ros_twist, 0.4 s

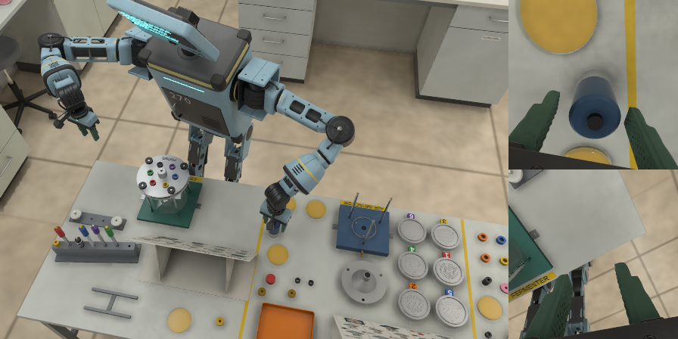R 388 -276 310, -1 1 -100, -1 -100 -1, 44. L 304 463 73, 0 0 -100, -6 -100 0, 66. Base. Camera 1058 748 1539, -53 -26 -81, -45 89 0

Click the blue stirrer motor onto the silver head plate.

right_twist: {linear: {x: 0.000, y: 0.000, z: 0.000}, angular: {x: 0.00, y: 0.00, z: 0.00}}
right_gripper: {position: 0.044}
left_twist: {linear: {x: 0.000, y: 0.001, z: -0.044}, angular: {x: 0.00, y: 0.00, z: 0.00}}
left_gripper: {position: 0.066}
cmd_vel: {linear: {x: 0.000, y: 0.000}, angular: {z: 0.000}}
